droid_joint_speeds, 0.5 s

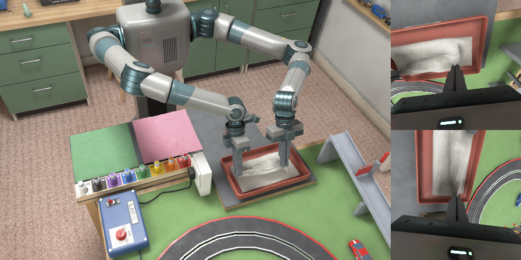R joints 106 -6 -114 68 -86 66 -16, 741 120 69, 37 0 -93, 93 0 37, 2. L joints 87 45 -82 90 73 -80 45, 757 306 64, 37 -1 -93, 1 100 0, 3. Torso joints 558. Camera 1376 -290 1130, -62 23 -75, 33 94 1

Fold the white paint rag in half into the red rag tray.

[-0.06, -0.02, -0.02, -0.08, -0.02, -0.03, -0.04, 1.00, -0.04, -0.03, 0.00, -0.06, -0.03, 0.05, -0.03, 1.00, 0.000]
